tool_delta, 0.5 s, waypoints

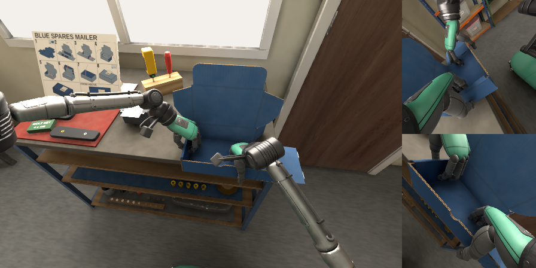R 112 523 315, 2 100 -9, -11 9 99, 78, tips 15 2 124, 21 92 125, 4 98 124, -12 89 122, -27 91 109. L -56 511 390, -3 100 0, -99 -3 14, 5, tips 15 -37 122, 21 -56 124, 5 -58 122, -12 -59 120, -28 -60 109. Base. Head 8 41. Camera 1304, -1 74 67, 100 2 0

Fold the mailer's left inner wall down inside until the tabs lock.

R500499511504500500498t500501500i500498500m501497501r500500500 L500498510500500500495t503475489i499512495m500504499r499500500l500502500 B500500500 E500499
